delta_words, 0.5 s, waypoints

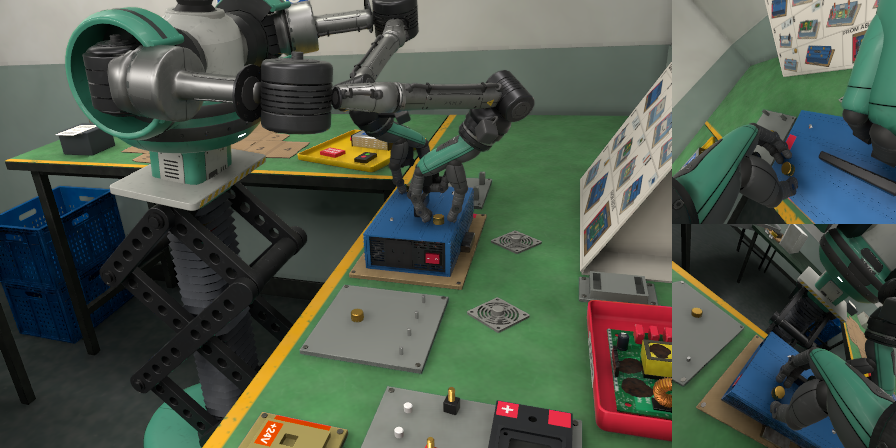R 140 400 908, 0 100 1, -94 0 35, 26, tips 15 26 125, 24 67 125, 7 67 125, -10 40 66, -21 39 60. L 111 403 1064, 1 100 0, -82 1 -57, 27, tips 15 -26 124, 24 -68 125, 6 -68 125, -10 -40 66, -21 -39 59. Base. Camera 492, -3 41 91, 100 8 0

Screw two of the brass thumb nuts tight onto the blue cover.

R up 1 near 1 tipnear 1 ccw 9 open 1t500500500i500500500m500500500r500500500l501500499 L left 1 up 1 tipaway 1 ccw 9 open 1t500500500i500500500m499500500r500500499l500500500 B501500500
